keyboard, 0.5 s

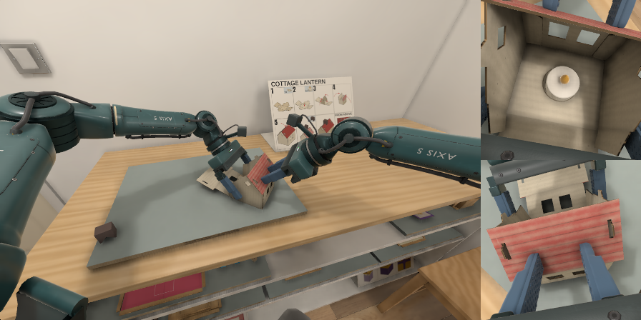R 79 290 361, -63 71 32, 45 0 89, 40. L 18 346 391, 58 76 -29, -45 0 -89, 110. Base. Camera 394, 0 56 83, 100 0 0

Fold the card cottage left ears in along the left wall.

L> a36 f4 w18 k2 l3
